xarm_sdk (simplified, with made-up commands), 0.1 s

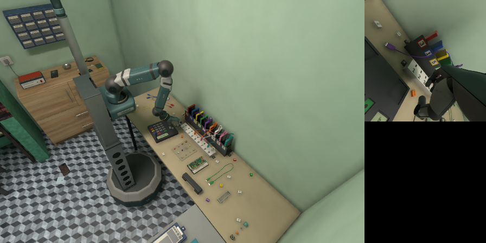R 385 -201 90, -1 -32 -95, 98 -17 5, 16, tips 17 25 106, 18 69 108, 6 44 74. Base. Camera -174 -1052 1249, 41 55 -73, 82 -58 1
arm.set_servo_cartesian([385.2, -201.3, 90.3, 177.1, 18.6, 79.5])
arm.set_gripper_position(146)
arm.move_thumb(17.3, 24.9, 106.0)
arm.move_index(17.5, 69.1, 107.8)
arm.move_middle(6.2, 43.6, 74.1)
base.move(0.0, 0.0, 0.0)

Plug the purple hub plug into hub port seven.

arm.set_servo_cartesian([416.0, -154.3, 69.7, 178.1, 14.8, 83.8])
arm.move_thumb(17.2, 25.6, 106.5)
arm.move_index(17.6, 69.2, 107.8)
arm.move_middle(6.1, 43.9, 74.0)
